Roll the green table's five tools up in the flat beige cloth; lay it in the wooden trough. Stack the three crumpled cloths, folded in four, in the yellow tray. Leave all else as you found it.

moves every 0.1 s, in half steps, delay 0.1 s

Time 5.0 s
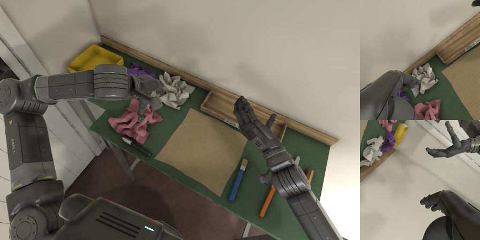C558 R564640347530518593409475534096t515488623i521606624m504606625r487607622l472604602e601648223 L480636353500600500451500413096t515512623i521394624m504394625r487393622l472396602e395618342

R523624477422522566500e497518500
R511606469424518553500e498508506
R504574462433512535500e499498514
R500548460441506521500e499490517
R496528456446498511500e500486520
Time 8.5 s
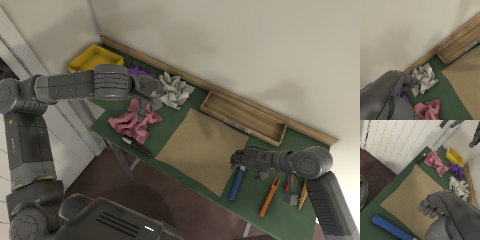C558 R559670310500600500412500547057t515511624i521583626m504583625r488583622l473585609e600645231 L480636353500600500451500413096t515512623i521394624m504394625r487393622l472396602e395618342

R500514497t500511500i500488500m500488500r500488500l499489500
R498516499t500501500i500499500m500499500r500495500l500495500
R498516499t500508499i500494499m500498499r500495500l500495500
R498516499t500499500i500497500m500497500l500498500
R500516497t500503500i500495500l500497500
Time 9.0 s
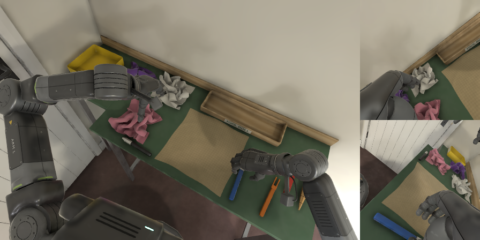C558 R559674310500600500412500547038t515521624i521574625m504575625r488573622l472575609e600647230 L480636353500600500451500413096t515512623i521394624m504394625r487393622l472396602e395618342

R498516499t500501500i500499500m500500501
R498516499t501517496i500492498m500497499
R498516499t500501500i500499500m500499500
R500516497t500505499i500496499m500496499
R500516497t499493502i500504501m500500501
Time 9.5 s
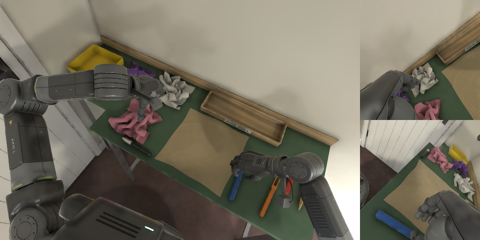C558 R559679310500600500412500547026t515527623i521568625m504570625r488571622l472573609e600649229 L480636353500600500451500413096t515512623i521394624m504394625r487393622l472396602e395618342

R498516499
R498516499m500501500
R498516499
R498514499
R498510499
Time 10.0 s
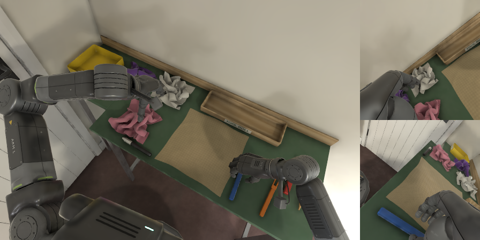C558 R559684310500600500412500548031t515524624i521570625m504570625r488571622l472573609e600651228 L480636353500600500451500413096t515512623i521394624m504394625r487393622l472396602e395618342

R498506499500498500500
hold
hold
hold
R500504497e501492498
R500510497e501498496
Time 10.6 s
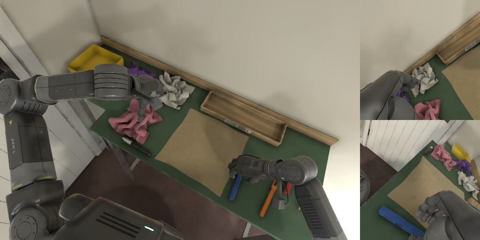C558 R558685310500600500412500547031t515524624i521570625m504570625r488571622l472573609e600651228 L480636353500600500451500413096t515512623i521394624m504394625r487393622l472396602e395618342

R500518497
R500524497
R501520498
R501512498
R500504500
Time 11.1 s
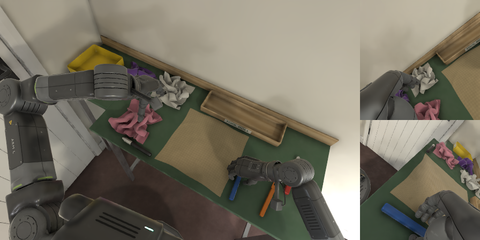C558 R559690310500600500412500547031t515524624i521570625m504570625r488571622l472573609e600653227 L480636353500600500451500413096t515512623i521394624m504394625r487393622l472396602e395618342

R498500499
hold
hold
Rt500505500i500495500m500496500r500495500l500495500
hold
Rt500505500i500495500m500496500r500495500l500495500
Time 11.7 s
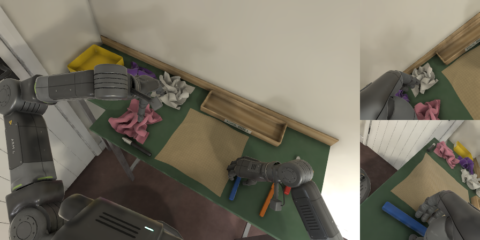C558 R559690310500600500412500547030t515524624i521570625m504570625r488570622l472572609e600653227 L480636353500600500451500413096t515512623i521394624m504394625r487393622l472396602e395618342

Rt500505500i500495500m500496500r500495500l500495500
Rt500504500i500495500m500496500r500495500l500495500
Rt500504500i500495500m500496500r500495500l500495500
Rt500504500i500495500m500495500r500495500l500495500
Rt500502500i500495500m500496500r500495500l500495500
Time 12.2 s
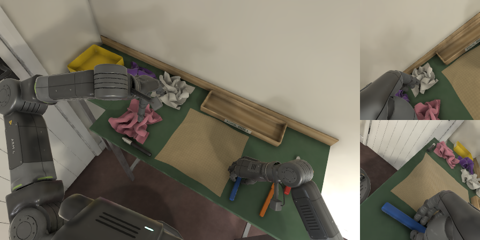C558 R559690310500600500412500547015t515532624i521562625m504563625r488562622l472563609e600653227 L480636353500600500451500413096t515512623i521394624m504394625r487393622l472396602e395618342

Rt500500499i500500499m500495500r500499500l500495500
Rt500502499i500499499m499500500r500499499l500496500
Rt501511497i500495498m500499499r500498499
Rt502519495i500491498m500498499
Rt502523493i499488497m501495498
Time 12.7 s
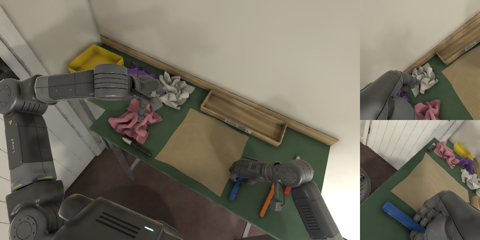C558 R559690310500600500412500547012t515532624i521560625m504560625r487559622l472557609e600653227 L480636353500600500451500413096t515512623i521394624m504394625r487393622l472396602e395618342

Rt502521493i499487496r500497499
hold
Rt501519493r501496499
hold
hold
R498480499500502500500
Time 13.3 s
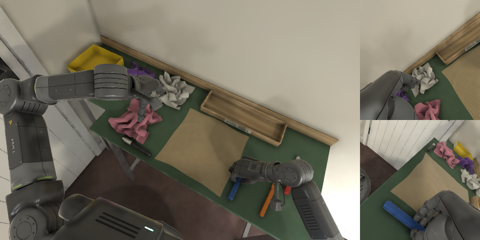C558 R559690310500600500412500547011t515534624i521560626m504560625r488559622l472556609e600653227 L480636353500600500451500413096t515512623i521394624m504394625r487393622l472396602e395618342

R498462499500504500500
R495448504500512500500
R488452506500518500500
R480464513500526500500
R477482517500532500500
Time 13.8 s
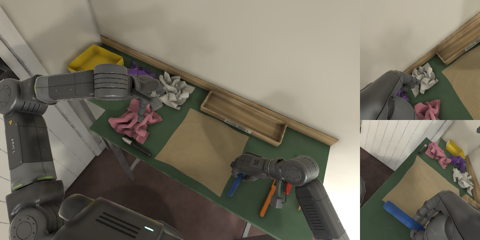C558 R557681311500600500418500557011t516534624i521560626m504560625r488558622l472556609e600649228 L480636353500600500451500413096t515512623i521394624m504394625r487393622l472396602e395618342

R474490521500536500500
R471492521501536498500e500488510
R471494521501534498500e500486510
R473492522502534501500
R473492522502536501500
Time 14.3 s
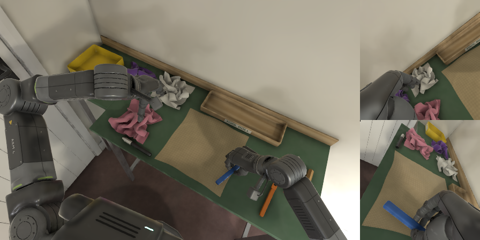C558 R551679316500600500437500577011t516534624i521560626m504560625r488558622l472556609e600647230 L480636353500600500451500413096t515512623i521394624m504394625r487393622l472396602e395618342

R474492521500536500500
R473494519501536498500
R473494519501536498500
R471494521500536500500
R474494521500536500500
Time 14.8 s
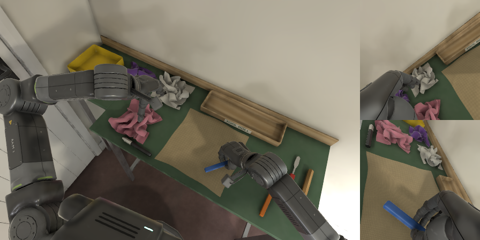C558 R543678323500600500467500594011t516534624i521560626m504560625r488558622l472556609e598645238 L480636353500600500451500413096t515512623i521394624m504394625r487393622l472396602e395618342

R473498522500536500500
R473502522502536501500
R473504522502536501500
R473504522501536498500
R473504522501536498500
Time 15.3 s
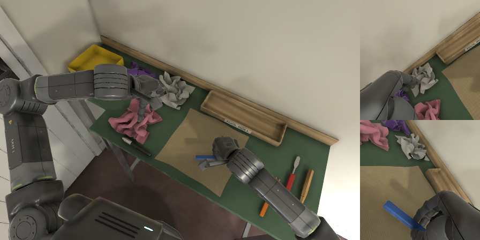C558 R537679328500600500497500600011t516534624i521560626m504560625r488558622l472556609e594645249 L480636353500600500451500413096t515512623i521394624m504394625r487393622l472396602e395618342

R471504521500536500500e473492552
R471504521500536500500t500519493r500496498
R473502522500536500500
R473504522500534500500
R474506521501534498500
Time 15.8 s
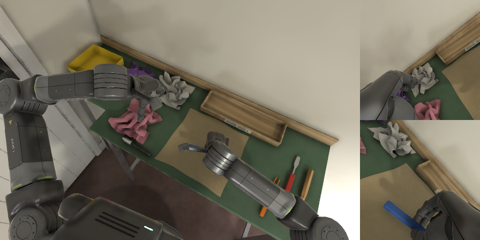C558 R530680334500600500528500596011t515534624i521560626m504559625r487558621l472556609e585644263 L480636353500600500451500413096t515512623i521394624m504394625r487393622l472396602e395618342

R477514517501532498500
R481520515500528500500
R488526509500520500500
R493524502500514500500
R500516497
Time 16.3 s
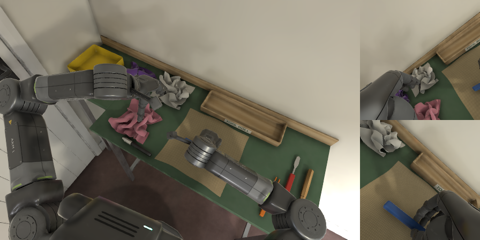C558 R525685338500600500548500588011t515534624i521560626m504559625r487558621l472556609e579646270 L480636353500600500451500413096t515512623i521394624m504394625r487393622l472396602e395618342

R500506497
hold
hold
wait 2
R502496497
Rt499519493
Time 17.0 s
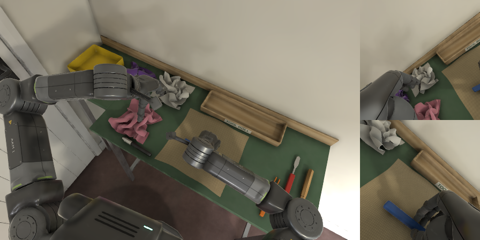C558 R525687338500600499549500587011t515534624i521560626m504559625r487558621l472556609e578647271 L480636353500600500451500413096t515512623i521394624m504394625r487393622l472396602e395618342

hold
R502498497
hold
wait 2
R501500498
R501504498502498501500
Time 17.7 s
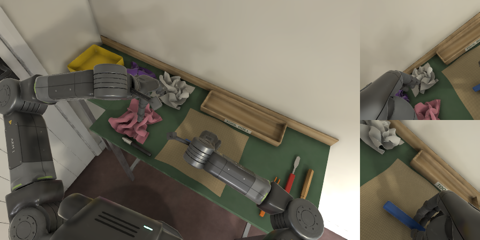C558 R526687338500600500549500587011t515534624i521560626m504559625r487558621l472556609e578647271 L480636353500600500451500413096t515512623i521394624m504394625r487393622l472396602e395618342

R500510497502494501500
R500512497500492500500
R500510497500494500500
R501506498500496500500
hold
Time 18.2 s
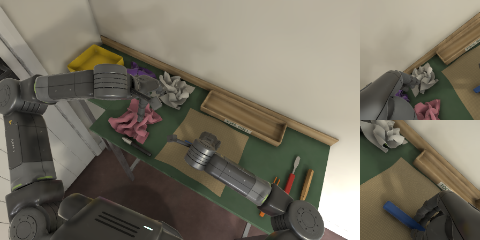C558 R525689338500600500545500589011t515534624i521560626m504559625r487558621l472556609e579649270 L480636353500600500451500413096t515512623i521394624m504394625r487393622l472396602e395618342

hold
hold
Rt499510497i500493498m500498499r500498499
Rt501500500i500500501m500499500r500499500
Rt500499500i500501500m500501500r500501500l500501500
Rt500499500i500502500m500502500r500502500l500502500
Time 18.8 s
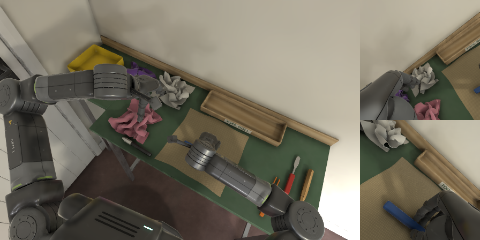C558 R526690338500600500545500589013t516532625i521561627m504560625r487558621l472556609e579649269 L480636353500600500451500413096t515512623i521394624m504394625r487393622l472396602e395618342

Rt499499500i500502499m500503500r500503500l500503500
Rt500498500i500503500m500503500r500504500l500504500
Rt500495500i500506500m500505500r500507500l501508500
Rt500496500i500504500l500508500
Ri500502499l500508500
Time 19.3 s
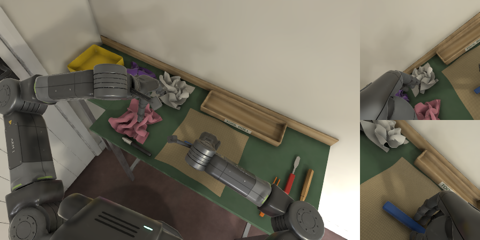C558 R526690338500600500545500589023t515528625i521566626m504565625r487565621l472565609e579649269 L480636353500600500451500413096t515512623i521394624m504394625r487393622l472396602e395618342

Rl500504500
hold
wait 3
R501480496t500495500i500505500m500505500r500505500l500505500e502484501
R504460495500496500500
R514448488500488500500
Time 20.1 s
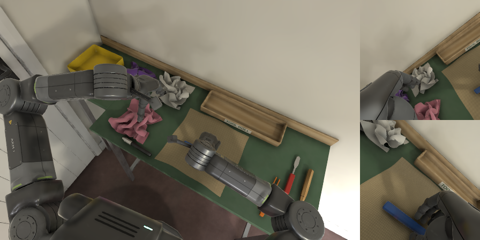C558 R526688338500600500544500590028t515525625i521568625m504569625r487569621l472571609e580646269 L480637353500600500451500413096t515512623i521394624m504394625r487393622l472396602e395618342

R526452479500480500500
R537468471500474500500
R545480464500468500500
R549488462500464500500
R549488462502462501500
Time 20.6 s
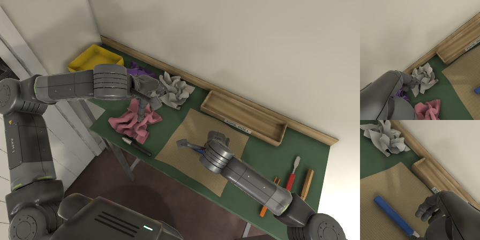C558 R534679332500600500525500597034t515522625i521571625m504571625r487572621l472573609e590644256 L480636353500600500451500413096t515512623i521394624m504394625r487393622l472396602e395618342

R549488462500464500500e544496420
R550490460500464500500e535494421
R549490462500464500500e531496423
R549490462499464502500
R549490462499464502500
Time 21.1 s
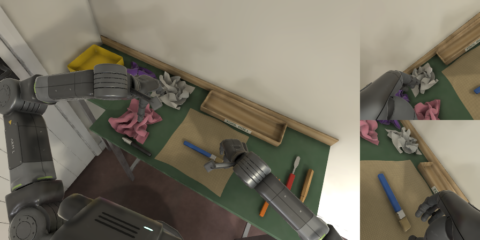C558 R546677323500600500493500600034t515522625i521571625m504571625r487572621l472573609e599643237 L480636353500600500451500413096t515512623i521394624m504394625r487393622l472396602e395618342

R548488464500464500500
R548492461500462500500
R548494461500462500500
R549500459500464500500
R550506458500464500500
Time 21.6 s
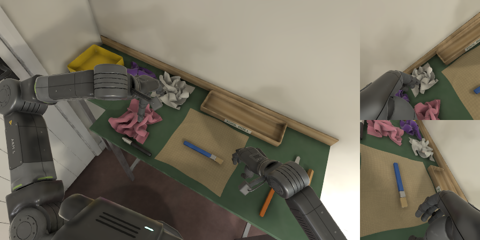C558 R559675314500600500462499592034t515522625i521571625m504571625r487572621l472573609e602644221 L480636353500600500451500413096t515512623i521394624m504394625r487393622l472396602e395618342

R551508456498464499500
R551508456498462499500
R550508455500462500500
R550508455500462500500
R550508458500464500500e499498474
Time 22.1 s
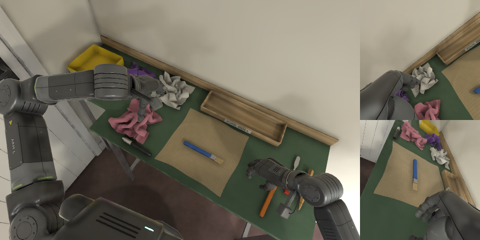C558 R572678303500600500435500576034t515522625i521571625m504571625r487572621l472573609e602646211 L480636353500600500451500413096t515512623i521394624m504394625r487393622l472396602e395618342

R549510459500464500500
R542516464498468499500
R532524471498474499500
R519528482500484500500
R507528490500492500500
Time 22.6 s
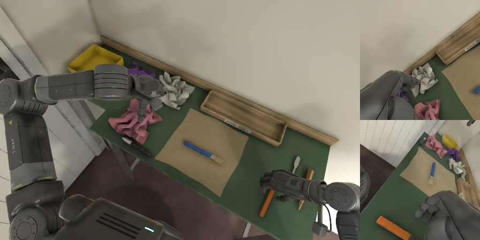C558 R583682294500600500417500556034t515522625i521571625m504571625r487572621l472573609e602646208 L480636353500600500451500413096t515512623i521394624m504394625r487393622l472396602e395618342

R502516497
R498506499
hold
hold
hold
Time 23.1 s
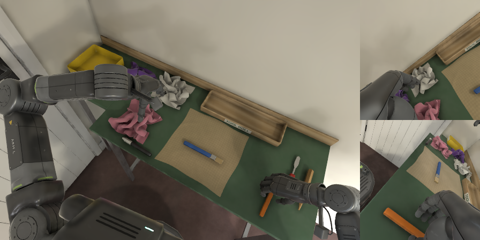C558 R584686294500600500416500554034t515522625i521571625m504571625r487572621l472573609e602647207 L480636353500600500451500413096t515512623i521394624m504394625r487393622l472396602e395618342

hold
hold
R497496500
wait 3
R497502500
R498508499
R498516499500498500500
R500518497
R498516499
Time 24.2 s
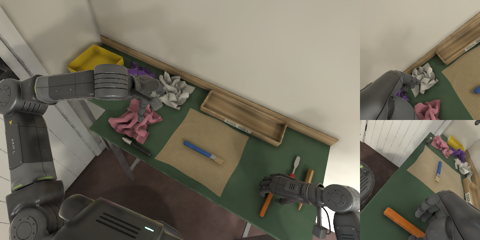C558 R583688294500600500416500554034t515522625i521571625m504571625r487572621l472573609e602648208 L480636353500600500451500413096t515512623i521394624m504394625r487393622l472396602e395618342

R500510497
R498504499
R498500499
hold
hold
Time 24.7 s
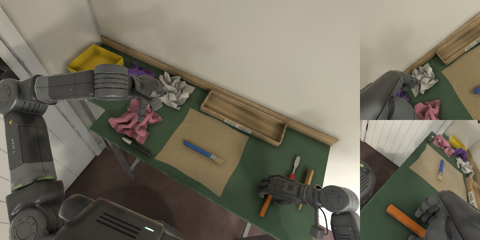C558 R584690294500600500416500554034t515522625i521571625m504571625r487572621l472573609e602649207 L480636353500600500451500413096t515512623i521394624m504394625r487393622l472396602e395618342

Rt500506500i500498500m500497500r500498500l500497500
Rt500508500i500495500m500495500r500495500l500495500
Rm500495500
Rt500506500i500495500m500495500r500495500l500495500
Rt500505500i500495500m500495500r500495500l500495500
Rt500505500i500495500m500495500r500495500l500495500
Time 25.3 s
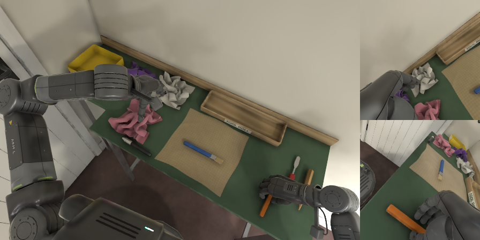C558 R584690294500600500416500554018t515531625i521565625m504564625r487565621l472567609e602649207 L480636353500600500451500413096t515512623i521394624m504394625r487393622l472396602e395618342

Rt500506500i500495500m500495500r500495500l500494500
Rt500506500i500495500m500495500r500495500l500494500
Rt500501499i500495500m500494500r500495500l500494500
Rt500506498i499498499m500498499r500495500
Rt501515495i499495498m500498498
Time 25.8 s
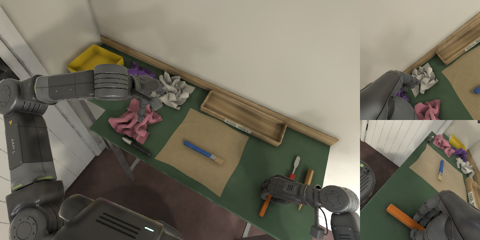C558 R584690294500600500416500554011t515533625i521560626m504559626r487558622l472558609e602649207 L480636353500600500451500413096t515512623i521394624m504394625r487393622l472396602e395618342

Rt502523492i499492497m500498498
Rt502522491i500490496m500496497r501497499
Rt501521492i500488496m500494498l500499500
Rt501519492i499487495r501496498
Rt500519493
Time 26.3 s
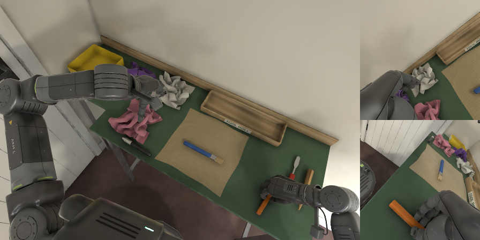C558 R584690294500600500416500554008t516537624i521562626m504560625r488557622l472557609e602649207 L480636353500600500451500413096t515512623i521394624m504394625r487393622l472396602e395618342

Rr500497499
hold
R498488499
R497470500500502500500
R491452506500506497500
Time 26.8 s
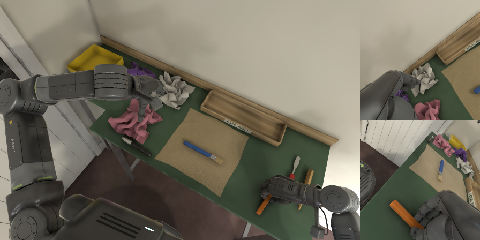C558 R584689294500600500416500554008t516537624i520561625m504559625r487556622l472556609e602649207 L480636353500600500451500413096t515512623i521394624m504394625r487393622l472396602e395618342

R483442512500512497500
R473450519497518498500t499520493
R464468530495526496500e502486524
R455484539494532495500e501488531
R453490542494534495500e501490538
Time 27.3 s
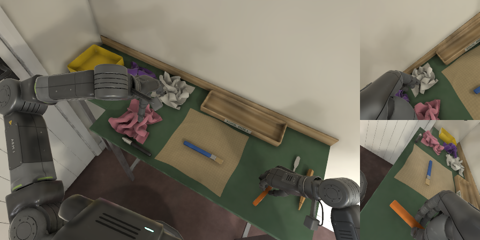C558 R577679300502600497427504568008t516537625i520561625m504559626r487556622l472556609e602645212 L480636353500600500451500413096t515512623i521394624m504394625r487393622l472396602e395618342

R454490540494534495500e501492538
R456488542494536495500
R454488540494536495500
R454490540494534495500t498519492
R454490540494534495500
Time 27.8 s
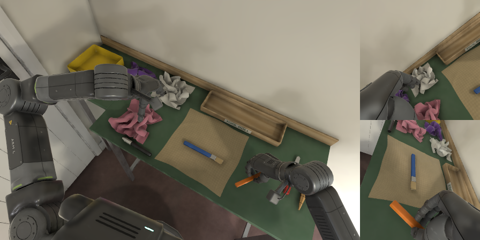C558 R565677310504599489450512586008t516537625i520561625m504559626r487556622l472556609e602643224 L480636353500600500451500413096t515512623i521394624m504394625r487393622l472396602e395618342

R456490542494536495500
R454492540494534495500
R454494540494534495500
R456496542492534497500
R457500540490534500500e475482569
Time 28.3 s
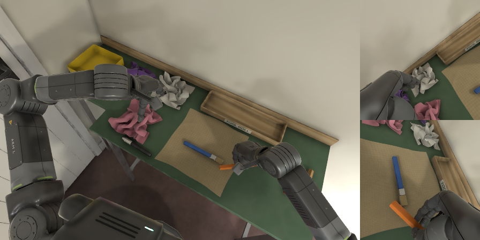C558 R555675320504598482476518595008t515537624i520561625m504559626r487556622l472556609e599640237 L480636353500600500451500413096t515512623i521394624m504394625r487393622l472396602e395618342

R457504540489534501500
R456506542490534500500
R457506540490534500500
R457504540490534500500
R458504541492534501500
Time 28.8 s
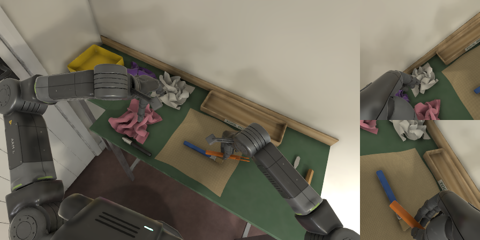C558 R543677331496596472508529596008t515537624i520561625m504559626r487556622l472556609e589637258 L480636353500600500451500413096t515512623i521394624m504394625r487393622l472396602e395618342

R456506542492534501500
R457506540489534501500
R457504540489532501500
R462510536492530501500
R468522529493526500500e458500541
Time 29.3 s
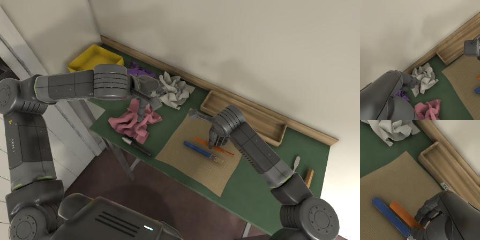C558 R531679342486593466533537587008t515537624i520561625m504559626r487556622l472556609e577636273 L480636353500600500451500413096t515512623i521394624m504394625r487393622l472396602e395618342

R479530517494520501500t497519493i501487496e471506528
R488530509496512502500
R496522502
Ri499489496
hold
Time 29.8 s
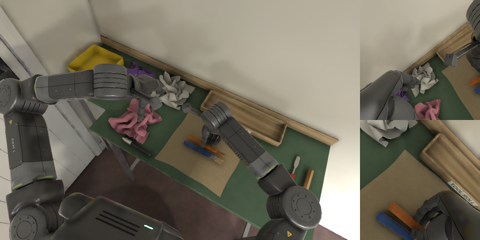C558 R528685344482591464542541581009t514536625i522560625m504559626r487557622l472556609e573637276 L480636353500600500451500413096t515512623i521394624m504394625r487393622l472396602e395618342

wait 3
R502498497
hold
R502498497
hold
hold
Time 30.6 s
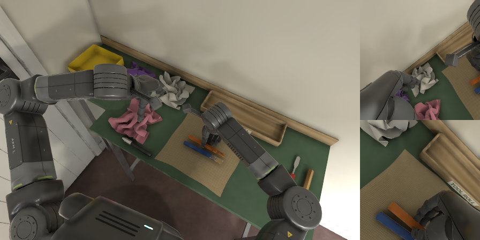C558 R528685344482591464541540582009t514536625i521560625m504559626r487557622l472556609e573638276 L480636353500600500451500413096t515512623i521394624m504394625r487393622l472396602e395618342

Rt499520492r501496498
hold
R500500497
R501504496500498500500
R501508496500494500500
R500510497500494500500
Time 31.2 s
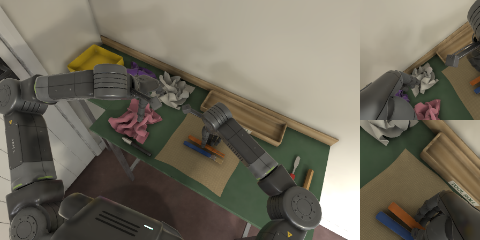C558 R528687344482591463540541582009t514536625i521560625m504559626r488557622l472556609e573638276 L480636353500600500451500413096t515512623i521394624m504394625r487393622l472396602e395618342

R500510497500496500500
R500506497500496500500
hold
hold
Rt500515495i500492498m501496498r500498499
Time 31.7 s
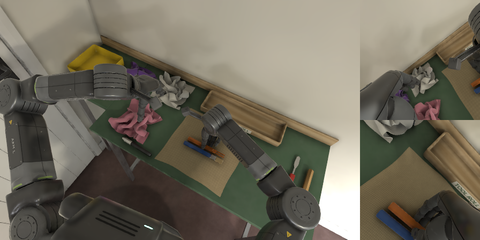C558 R528688344483591463538541583009t514536625i521560625m504559626r488557622l472556609e573639276 L480636353500600500451500413096t515512623i521394624m504394625r487393622l472396602e395618342

Rt500505498i500497499m500499499r500499500
Rt500499500i500501500m500501500r500501500l500501500
Rt499499500i500501500r500501500l500502500
Rt499499500i500502500m500502500r500502500l500503500
Rt499498500i500502500m500503500r500503500l500503500
